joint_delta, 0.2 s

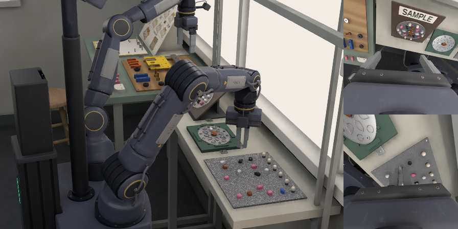R joints -13 28 8 85 -24 76 -28, 492 -126 61, 0 -1 -100, 83 -55 0, 11. L joints -2 24 -3 42 -21 112 -9, 491 351 259, 0 0 -100, 0 -100 0, 110. Torso joints 378. Base. Camera -297 -1476 857, 34 85 -41, 93 -37 1

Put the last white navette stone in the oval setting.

R449536520483497503523490 B500500500
